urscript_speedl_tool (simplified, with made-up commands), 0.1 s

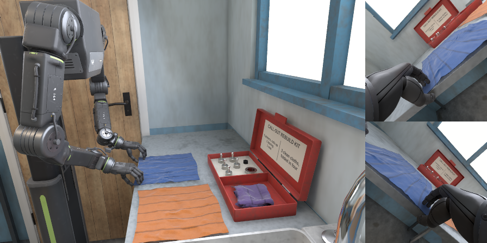R -218 509 879, 37 93 4, 92 -38 9, 27, tips 13 21 105, 18 60 106, 4 62 106, -11 58 102, -23 59 92. L -236 508 1096, 38 93 4, -92 38 -9, 26, tips 13 -21 104, 18 -58 106, 3 -61 106, -11 -58 102, -23 -59 92. Base. Camera 514, -1 28 96, 100 5 0

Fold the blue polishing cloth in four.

right: speedl(in_tool([0.000, 0.000, 0.000, 0.00, 0.00, 0.00]), a=5)
right: rq_move(196)
right: set_thumb([0.006, 0.053, -0.015])
right: set_index([0.000, -0.033, -0.008])
right: set_middle([0.000, 0.000, 0.000])
right: set_ring([0.000, -0.019, 0.000])
right: set_little([0.000, -0.019, 0.000])
left: speedl(in_tool([0.000, 0.000, 0.000, 0.00, 0.00, 0.00]), a=5)
left: rq_move(191)
left: set_thumb([0.000, 0.000, 0.000])
left: set_index([0.000, 0.012, 0.000])
left: set_middle([0.000, 0.000, 0.000])
left: set_ring([0.000, 0.000, 0.000])
left: set_little([0.000, 0.000, 0.000])
set_base([0.000, 0.000, 0.00])
